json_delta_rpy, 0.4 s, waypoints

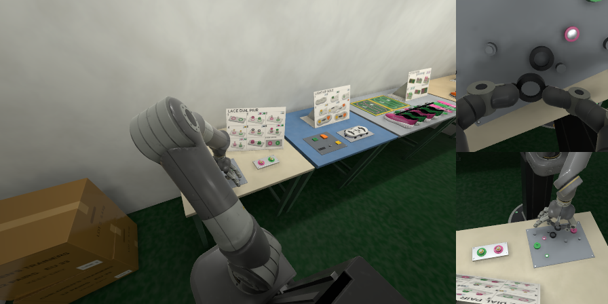R 482 -121 63, 0 0 -100, -65 -76 0, 24, tips 0 -26 158, 30 105 171, 0 21 160, -30 106 171. Camera 10 115 777, 62 -37 -70, -51 -86 0

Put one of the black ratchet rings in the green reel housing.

{"arm": {"position": {"x": -3.9, "y": -95.0, "z": 18.8}, "rotation": {"roll": 0.3, "pitch": 0.3, "yaw": -2.3}, "grip": 0.06, "thumb": {"thumb_x": 0.0, "thumb_y": 7.8, "thumb_z": -3.5}, "index": {"index_x": 0.0, "index_y": -9.5, "index_z": 4.7}, "middle": {"middle_x": 0.0, "middle_y": -12.5, "middle_z": -5.8}, "ring": {"ring_x": 0.0, "ring_y": -10.4, "ring_z": 5.0}}}
